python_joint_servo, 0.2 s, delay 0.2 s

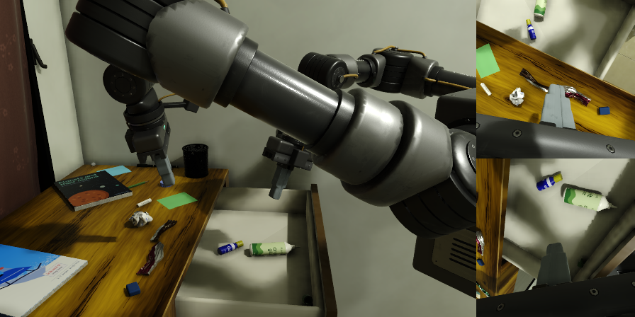R joints 100 -4 -88 90 -69 4 16, 479 138 186, 7 38 -92, -15 -91 -38, 0. L joints -42 131 45 97 -65 38 13, 522 381 270, 6 -27 -96, -82 53 -20, 0. Torso joints 534. Camera -111 691 544, 75 -57 -32, -61 -79 -2
right.servo_j([1.750, -0.068, -1.536, 1.568, -1.212, 0.069, 0.281])
right.gripper.move(0.000)
left.servo_j([-0.729, 2.293, 0.777, 1.695, -1.133, 0.665, 0.227])
left.gripper.move(0.000)
torso.move(0.534)

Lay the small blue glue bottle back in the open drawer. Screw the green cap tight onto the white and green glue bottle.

right.servo_j([1.729, -0.040, -1.673, 1.625, -1.105, -0.022, -0.225])
right.gripper.move(0.040)
left.servo_j([-0.555, 1.902, 0.759, 2.040, -1.099, 0.416, 0.230])
left.gripper.move(0.038)
